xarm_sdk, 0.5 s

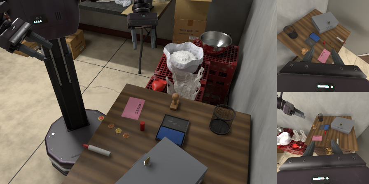R 423 -43 358, 41 72 -56, 85 -52 -5, 55. L 452 308 302, 65 -20 -73, -21 -97 8, 59. Camera 1149 -20 783, -67 29 -68, 40 92 -1
right.set_servo_cartesian([423.5, -43.3, 357.6, -174.6, -56.0, 54.1])
right.set_gripper_position(422)
left.set_servo_cartesian([451.9, 307.6, 302.1, 173.9, -42.5, -8.1])
left.set_gripper_position(456)

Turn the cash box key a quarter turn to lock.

right.set_servo_cartesian([493.2, -13.1, 288.1, -174.1, -51.2, 47.7])
right.set_gripper_position(351)
left.set_servo_cartesian([581.6, 258.6, 283.0, 163.3, -44.9, 17.1])
left.set_gripper_position(232)
